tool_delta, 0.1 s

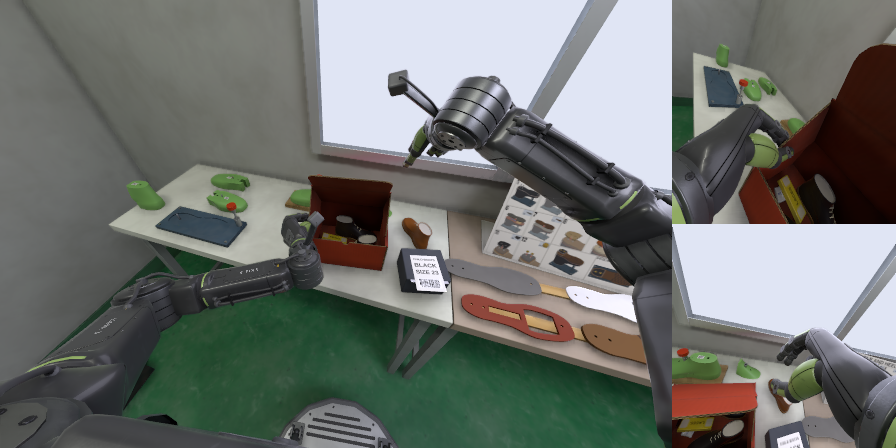R 169 242 460, -20 89 40, 54 -24 81, 30, tips 15 24 124, 24 69 126, 7 69 125, -10 40 66, -22 39 60. L -76 451 477, 38 43 82, 88 10 -46, 0, tips 15 -39 125, 20 -54 126, 6 -52 125, -10 -43 56, -22 -42 51. Base. Camera 608, 0 70 71, 100 0 0

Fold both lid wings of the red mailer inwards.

R546479509507489488500t500500500i500500500m500499500l500500500 L499499501500499500500t499483493i499516493m500501500r500500500l501501501
